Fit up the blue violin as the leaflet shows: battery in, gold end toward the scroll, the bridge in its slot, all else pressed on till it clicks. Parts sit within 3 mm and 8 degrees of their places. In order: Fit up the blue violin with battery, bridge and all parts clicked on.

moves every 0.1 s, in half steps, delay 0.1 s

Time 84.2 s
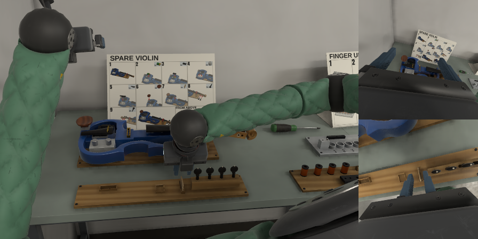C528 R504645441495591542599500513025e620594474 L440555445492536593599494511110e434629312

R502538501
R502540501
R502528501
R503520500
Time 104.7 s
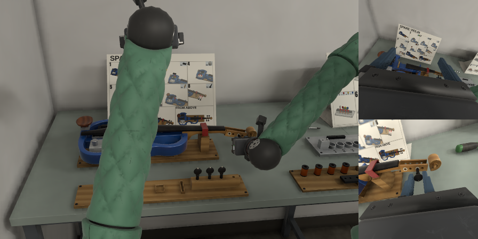C528 R553646490488536593599500513022e650550485 L484555453492536593599494511110e478630320

R501496517e496498499
R503496500e496510499
Re497514500
hold
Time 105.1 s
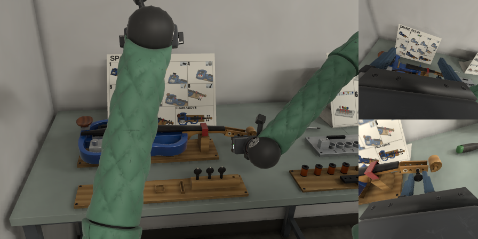C528 R553646491488536593599500513022e650549485 L484555453492536593599494511110e478629320

hold
hold
hold
R504496498502500501514
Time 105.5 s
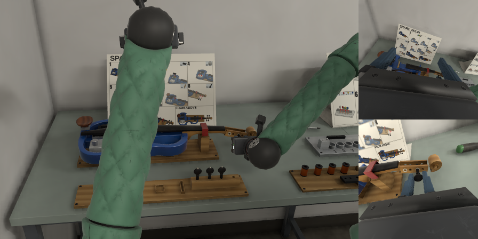C528 R553646491488536593599500513022e651550485 L484555453492536593599494511110e478629320

R506496500502500501505
hold
hold
hold
